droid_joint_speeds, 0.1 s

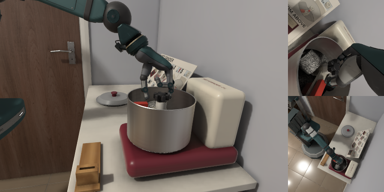R joints 14 22 86 32 -20, 674 -150 984, 3 -22 -97, 100 3 2, 32, tips 15 14 125, 13 80 125, 6 43 74. Torso joints 477. Base. Camera 557 -628 1149, 15 93 -33, 99 -14 4

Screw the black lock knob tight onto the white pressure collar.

[-0.08, -0.13, -0.28, 0.42, 0.12, 0.69, 0.000, 0.000, 0.000, 0.001, -0.011, -0.002, 0.000, 0.000, 0.000, -0.001, 0.000, 0.000, 0.00]
